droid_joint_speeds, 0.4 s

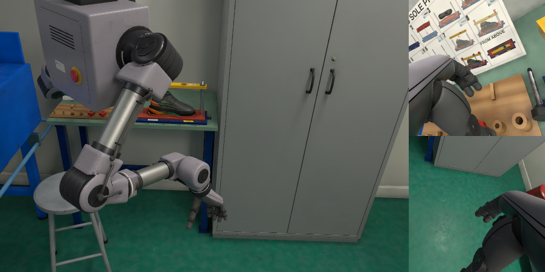R joints -50 6 130 0 -59 0, 143 -299 848, -28 -9 -96, 96 6 -29, 96, tips 15 -12 123, 26 105 124, 5 106 125, -16 106 122, -40 102 103. L joints -5 36 91 -1 -73 72, 408 585 904, -3 3 -100, -43 -90 -2, 62, tips 15 -5 124, 24 -83 126, 5 -81 125, -11 -40 66, -27 -38 59. Torso joints 565. Base. Camera -503 -903 1691, 63 59 -51, 70 -71 4

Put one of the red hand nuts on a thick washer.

[0.01, 0.01, 0.00, 0.00, 0.00, 0.01, 0.00, 0.000, 0.000, 0.000, 0.000, 0.000, 0.000, 0.000, 0.000, 0.000, 0.000, 0.000, 0.000, 0.000, 0.000, 0.000, -0.30, 0.19, -0.23, 0.17, 0.58, 0.08, 0.45, 0.000, -0.005, 0.001, -0.001, 0.003, 0.000, 0.000, 0.007, 0.000, 0.001, 0.000, 0.004, 0.000, 0.000, 0.004, 0.000, 0.000, 0.000, 0.000]
